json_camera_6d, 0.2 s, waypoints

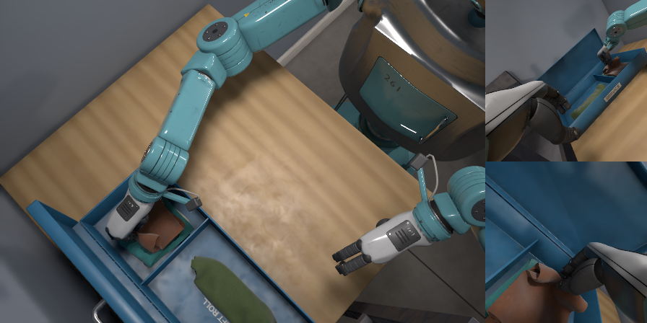R -232 148 850, -14 40 91, -73 57 -37, 0, tips 14 36 125, 21 50 126, 4 50 126. L 191 156 712, -30 39 87, 79 -42 45, 41, tips 15 -19 124, 21 -75 126, 4 -75 125. Base. Camera 1773, 1 -29 -96
{"right": {"position": [-0.232, 0.148, 0.850], "rotation": [0.667, 0.714, -0.213, -0.732, 0.574, -0.367], "gripper": 0.000, "thumb": [0.014, 0.036, 0.125], "index": [0.021, 0.050, 0.126], "middle": [0.004, 0.050, 0.126]}, "left": {"position": [0.191, 0.156, 0.712], "rotation": [-0.541, -0.822, 0.178, 0.787, -0.419, 0.454], "gripper": 0.041, "thumb": [0.015, -0.019, 0.124], "index": [0.021, -0.075, 0.126], "middle": [0.004, -0.075, 0.125]}, "base": [0.000, 0.000, 0.000]}

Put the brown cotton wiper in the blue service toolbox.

{"right": {"position": [-0.232, 0.151, 0.855], "rotation": [0.667, 0.712, -0.219, -0.734, 0.576, -0.361], "gripper": 0.000, "thumb": [0.017, 0.056, 0.118], "index": [0.020, 0.039, 0.121], "middle": [0.005, 0.043, 0.122]}, "left": {"position": [0.191, 0.156, 0.712], "rotation": [-0.540, -0.824, 0.171, 0.786, -0.421, 0.453], "gripper": 0.040, "thumb": [0.015, -0.019, 0.124], "index": [0.021, -0.074, 0.125], "middle": [0.004, -0.074, 0.125]}, "base": [0.000, 0.000, -0.001]}
